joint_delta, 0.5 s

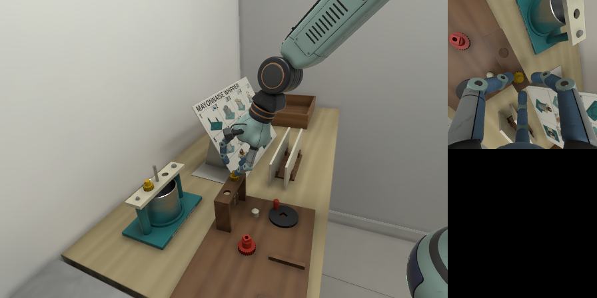R joints -9 13 117 12 20 38, 493 104 157, 38 15 -91, 74 -64 20, 35, tips 0 -26 147, 22 13 146, -22 13 146. Torso joints 287. Base. Camera 170 538 498, 56 -68 -48, -79 -61 -6

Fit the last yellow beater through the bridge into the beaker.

R500516508509472488501t500501499i500500500m500500500
